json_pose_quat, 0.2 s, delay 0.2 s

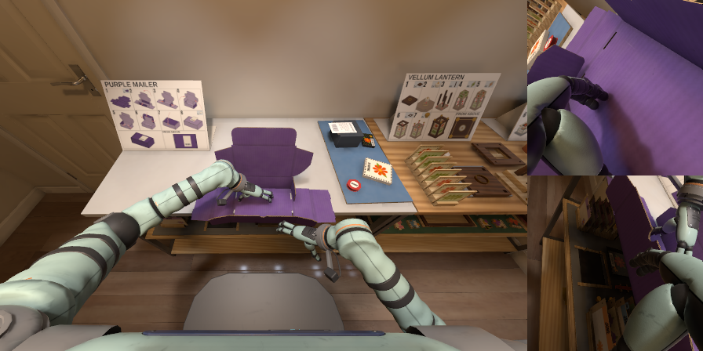R 263 -102 847, -8 6 -100, 62 78 0, 81, tips 13 -31 89, 18 110 90, 3 111 91. L 440 34 805, 7 -1 -100, 1 100 -1, 81, tips 12 20 97, 17 -99 98, 2 -100 97. Base. Head 0 49. Camera 106 1 1412, 60 0 -80, 0 -100 0
{"right": {"position": [0.263, -0.102, 0.847], "rotation": [0.046, -0.330, -0.943, -0.017], "gripper": 0.081, "thumb": [0.013, -0.031, 0.089], "index": [0.018, 0.110, 0.090], "middle": [0.003, 0.111, 0.091]}, "left": {"position": [0.440, 0.034, 0.805], "rotation": [0.037, 0.004, 0.999, -0.006], "gripper": 0.081, "thumb": [0.012, 0.020, 0.097], "index": [0.017, -0.099, 0.098], "middle": [0.002, -0.100, 0.097]}, "base": [0.000, 0.000, 0.000], "head": [0.001, 0.849]}

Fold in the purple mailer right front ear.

{"right": {"position": [0.267, -0.121, 0.849], "rotation": [0.120, -0.400, -0.904, -0.086], "thumb": [0.013, -0.019, 0.098], "index": [0.018, 0.093, 0.102], "middle": [0.004, 0.095, 0.102]}, "left": {"position": [0.439, 0.035, 0.793], "rotation": [0.033, 0.005, 0.999, 0.007], "thumb": [0.013, 0.018, 0.098], "index": [0.018, -0.096, 0.099], "middle": [0.003, -0.098, 0.099]}}
